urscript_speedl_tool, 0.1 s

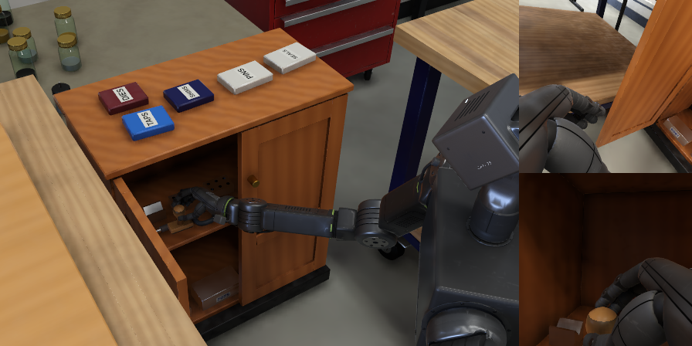R -183 1112 1109, -80 60 -3, -39 -47 79, 24, tips 12 20 104, 17 57 105, 3 57 105, -10 52 103, -23 54 92. L 100 1165 659, -14 60 79, 94 -18 30, 81, tips 13 10 103, 18 -89 104, 3 -89 105, -11 -90 102, -24 -88 86. Camera 1661, 1 66 75, 100 -2 0

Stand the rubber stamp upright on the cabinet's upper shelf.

speedl(in_tool([-0.034, 0.016, 0.038, 0.00, 0.00, 0.00]), a=5) # right
rq_move(226) # right
set_thumb([0.000, 0.000, 0.000]) # right
set_index([0.000, 0.000, 0.000]) # right
set_middle([0.000, 0.000, 0.000]) # right
set_ring([0.000, 0.000, 0.000]) # right
set_little([0.000, 0.000, 0.000]) # right
speedl(in_tool([0.000, 0.000, 0.000, 0.00, 0.00, 0.00]), a=5) # left
rq_move(0) # left
set_thumb([0.000, 0.000, 0.000]) # left
set_index([0.000, 0.000, 0.000]) # left
set_middle([0.000, 0.000, 0.000]) # left
set_ring([0.000, 0.000, 0.000]) # left
set_little([0.000, 0.000, 0.000]) # left
